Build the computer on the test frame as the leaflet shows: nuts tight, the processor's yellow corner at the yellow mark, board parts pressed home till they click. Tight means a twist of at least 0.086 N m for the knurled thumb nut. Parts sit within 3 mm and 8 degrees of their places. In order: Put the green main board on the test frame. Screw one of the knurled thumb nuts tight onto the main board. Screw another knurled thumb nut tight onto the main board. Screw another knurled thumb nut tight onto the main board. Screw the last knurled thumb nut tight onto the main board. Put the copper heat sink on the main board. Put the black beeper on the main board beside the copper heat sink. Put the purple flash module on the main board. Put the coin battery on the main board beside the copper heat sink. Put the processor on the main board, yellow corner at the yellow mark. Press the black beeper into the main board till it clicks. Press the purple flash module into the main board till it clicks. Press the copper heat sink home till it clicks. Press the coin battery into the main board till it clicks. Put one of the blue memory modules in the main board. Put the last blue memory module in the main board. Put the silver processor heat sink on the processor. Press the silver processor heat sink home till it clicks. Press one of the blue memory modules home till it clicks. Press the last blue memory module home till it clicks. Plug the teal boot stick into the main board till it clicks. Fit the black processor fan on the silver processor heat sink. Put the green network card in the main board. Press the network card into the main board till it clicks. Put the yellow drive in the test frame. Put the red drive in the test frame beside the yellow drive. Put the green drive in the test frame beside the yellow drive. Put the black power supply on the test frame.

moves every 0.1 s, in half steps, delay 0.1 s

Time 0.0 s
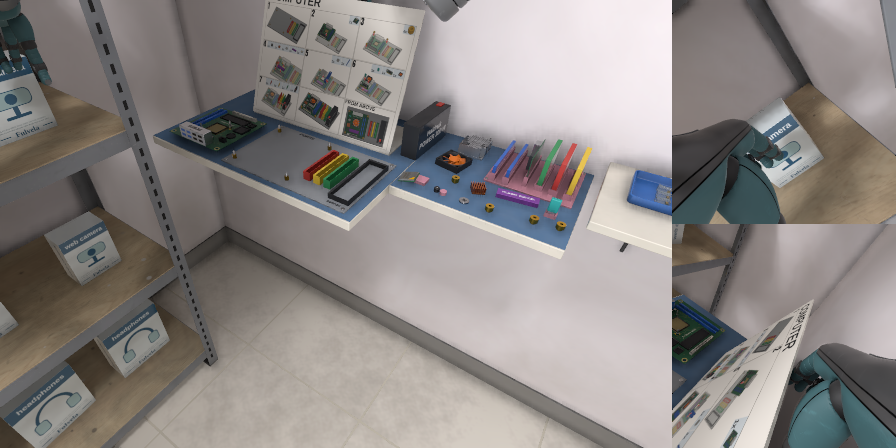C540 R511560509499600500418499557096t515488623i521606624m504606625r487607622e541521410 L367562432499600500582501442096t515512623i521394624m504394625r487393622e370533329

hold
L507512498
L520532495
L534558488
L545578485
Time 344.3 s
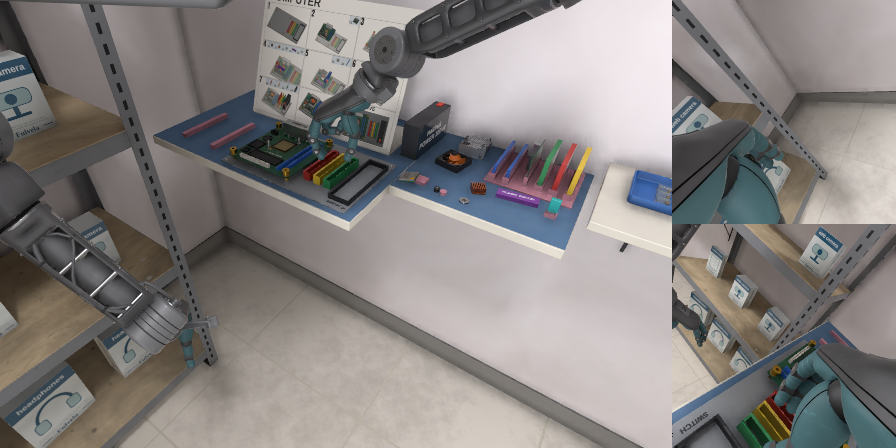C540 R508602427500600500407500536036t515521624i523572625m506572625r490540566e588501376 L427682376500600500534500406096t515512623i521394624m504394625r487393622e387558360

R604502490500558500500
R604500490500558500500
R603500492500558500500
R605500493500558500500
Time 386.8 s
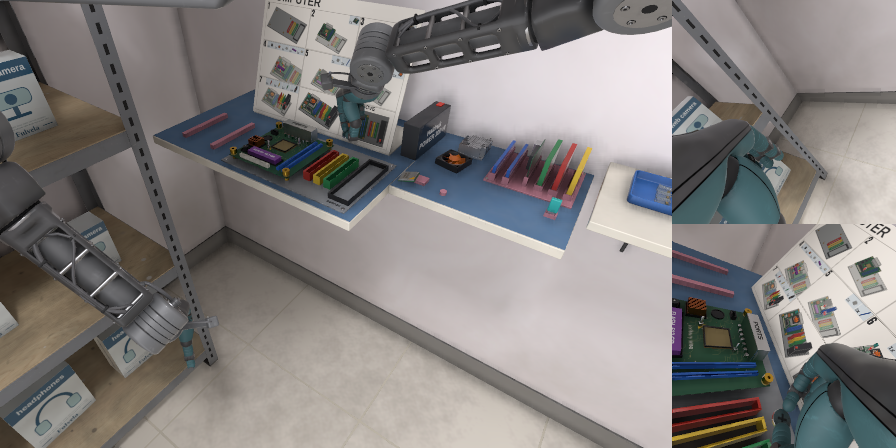C540 R505601447501600500472500596007t518531607i518560608m507545564r490542557e580519377 L427682376500600500534500406096t515512623i521394624m504394625r487393622e387558360

R399500554499472502500
R400500556500472500500e439518583
R400510556500470500500e432514584
R403522553500472500500e424514577
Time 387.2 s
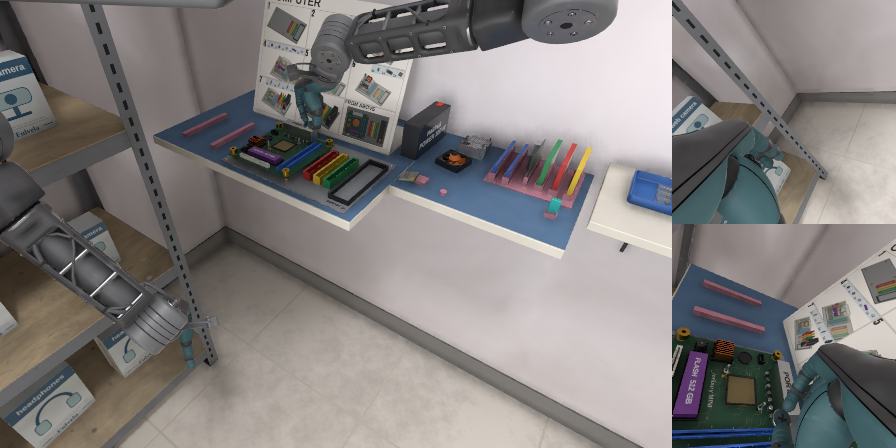C540 R484601458500600500453500588007t518531607i518560608m507545564r490542557e567524394 L427682376500600500534500406096t515512623i521394624m504394625r487393622e387558360

R409542546500474500500e419520563
R423554542502478501500e420520551
R445550529500484500500
R466532518500490500500
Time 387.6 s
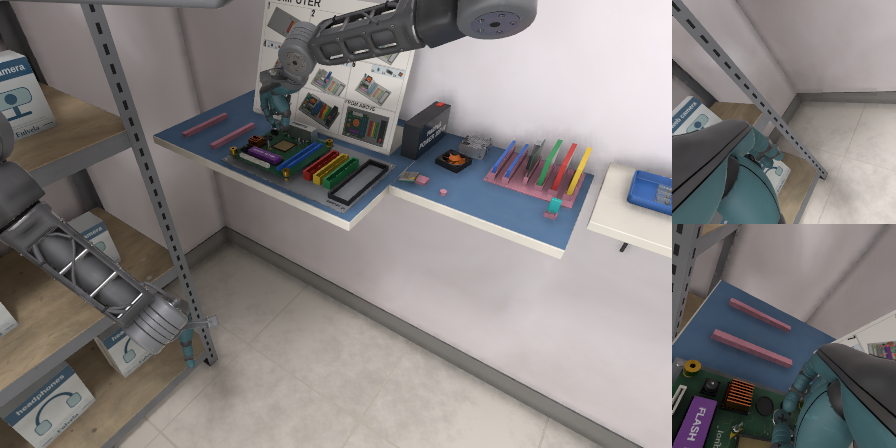C540 R466610468501600500438500579007t518531607i518560608m507545564r490542557e551527405 L427682376500600500534500406096t515512623i521394624m504394625r487393622e387558360

R487516509
hold
hold
R500500500
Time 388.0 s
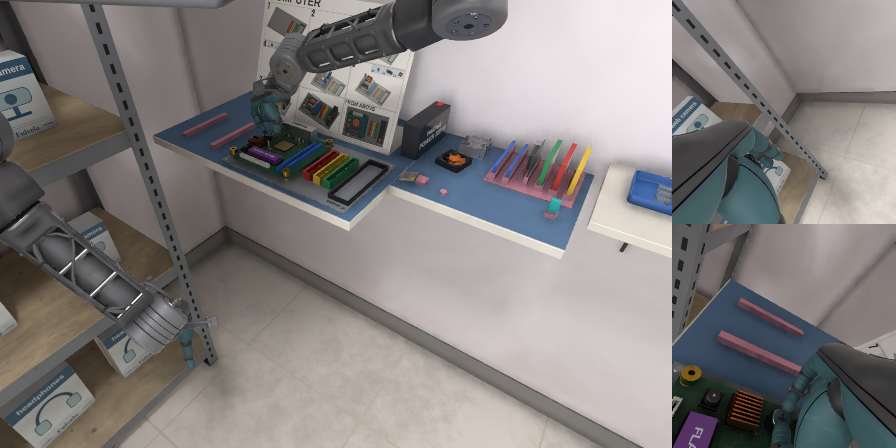C540 R463613469501600500436501577007t518531607i518560608m507545564r490542557e549528407 L427682376500600500534500406096t515512623i521394624m504394625r487393622e387558360

hold
R501504498499500502500
R503510497
R502514499
R500514500
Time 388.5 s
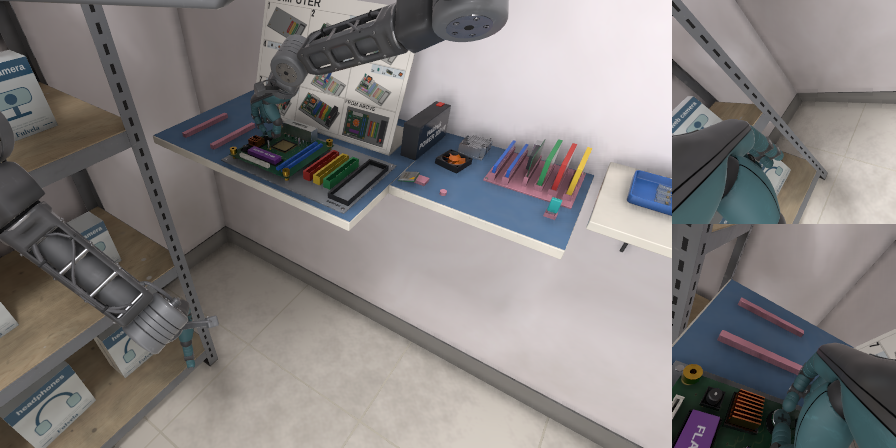C540 R463615469500600500436500577007t518531607i518560608m507545564r490542557e548528406 L427682376500600500534500406096t515512623i521394624m504394625r487393622e387558360

R498508499
hold
hold
Rt500502499i501497499
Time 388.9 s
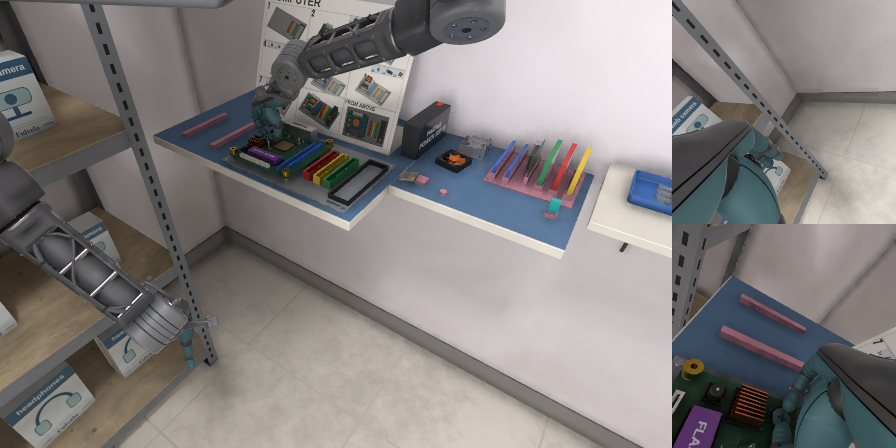C540 R463616469500600500436500577006t518531607i518560609m507545564r490542557e548529406 L427682376500600500534500406096t515512623i521394624m504394625r487393622e387558360

Rt500499500i500499500
Rt500498500i500502500
Rt500495500i499504499
Ri499508499m500499502r500499502
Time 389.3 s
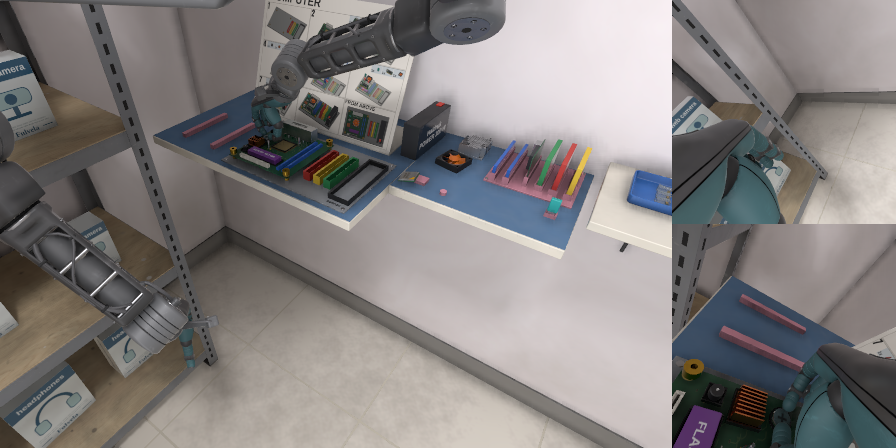C540 R463616469500600500436500577008t518530607i518561609m507545564r490542557e548529406 L427682376500600500534500406096t515512623i521394624m504394625r487393622e387558360

Rm500499505r500499505
Rm500499507r500499506
Ri500501500m499500506r500499506
Ri500499500m499500505
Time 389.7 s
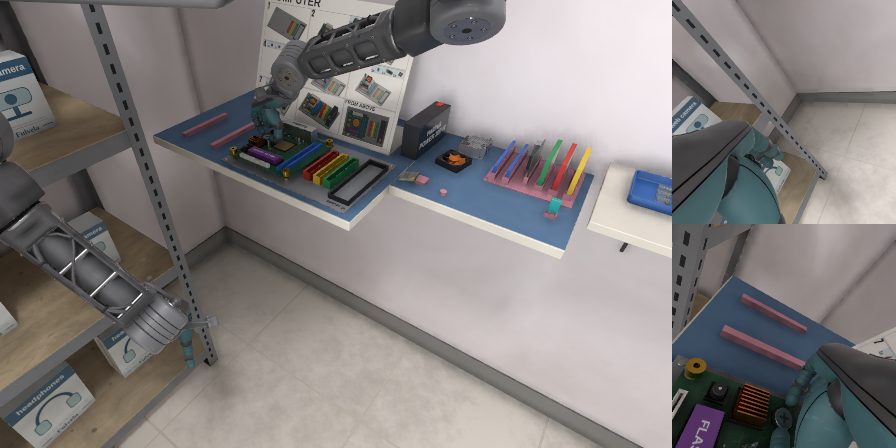C540 R463616469500600500436500577015t518526607i517569608m507543570r490541563e548529406 L427682376500600500534500406096t515512623i521394624m504394625r487393622e387558360

hold
R500494500r500500501
R500484500i500499500
R500474500
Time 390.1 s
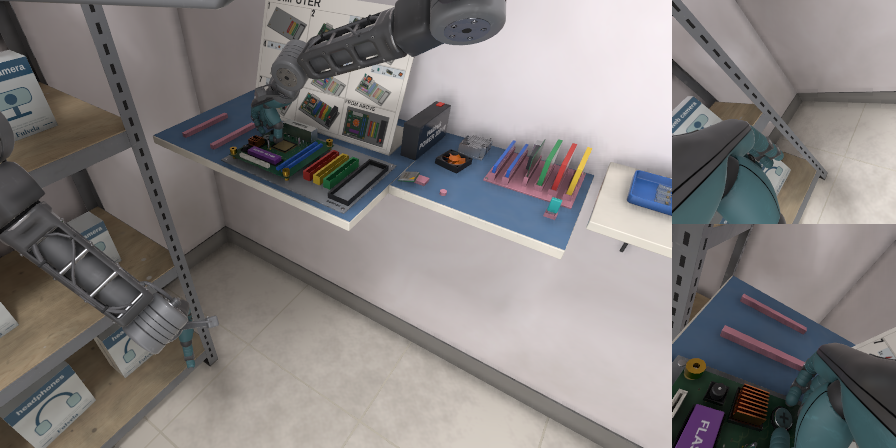C540 R463615469500600500436500577015t518526607i517568608m506543574r490540565e548528406 L427682376500600500534500406096t515512623i521394624m504394625r487393622e387558360

R500466500
R501472502
R499484502
R498496499
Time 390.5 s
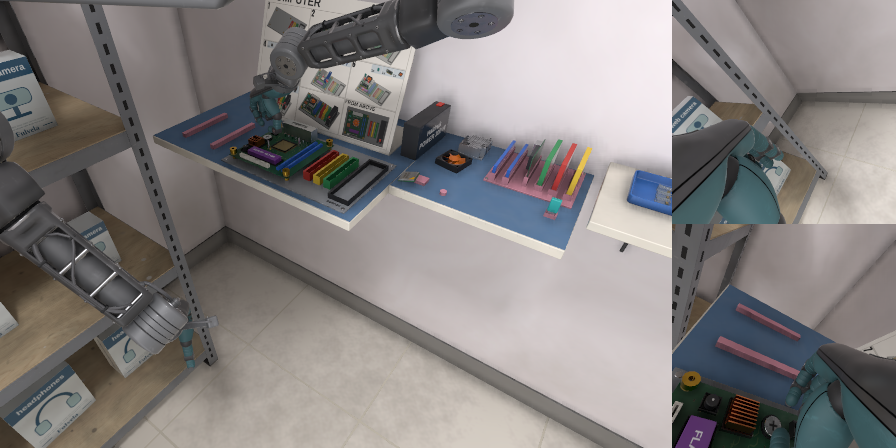C540 R463610469500600500436500577014t518526607i517567608m506543574r490540566e551527406 L427682376500600500534500406096t515512623i521394624m504394625r487393622e387558360

hold
hold
R506492493502494501500t498491500i499510500
R515480483502486501500t498490500
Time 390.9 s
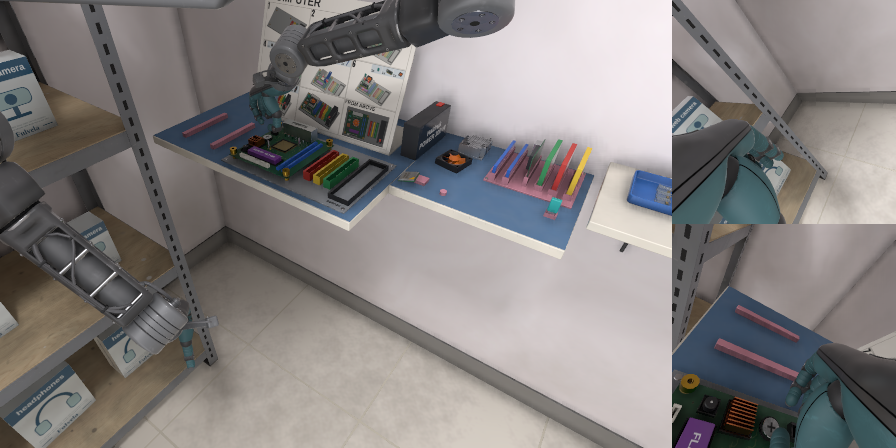C540 R463609469500600500436500576015t518526607i517568608m506543574r490540566e551526406 L427682376500600500534500406096t515512623i521394624m504394625r487393622e387558360

R529462468500472500500
R541446455501460498500e564426507
R552430443501450498500
R561420433501442498500
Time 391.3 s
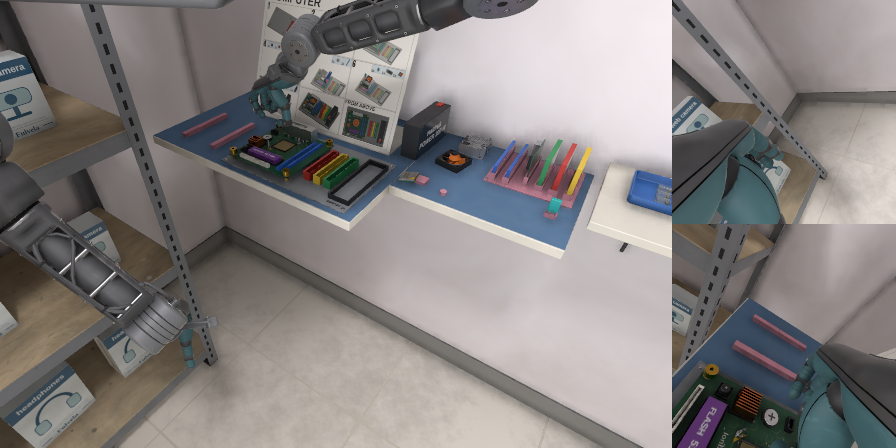C540 R470600462500600501420499560029t516516607i516577608m506544574r490540566e563513407 L427682376500600500534500406096t515512623i521394624m504394625r487393622e387558360

R565416432501438498500
R570418438501438498500
R573424443501438498500
R574434447501438498500
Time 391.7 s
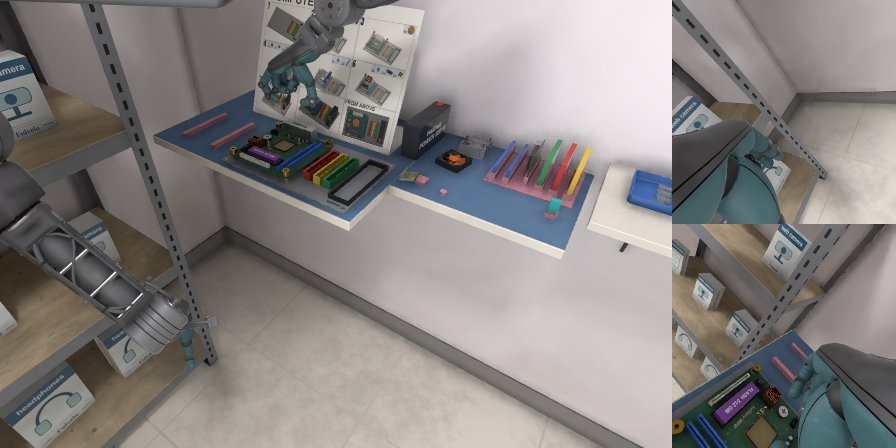C540 R484584448501600503402500522029t516516607i516577608m506544574r490540566e577494401 L427682376500600500534500406096t515512623i521394624m504394625r487393622e387558360

R577452452500438500500
R582472457500438500500
R588496463500436500500
R593518471502436501500
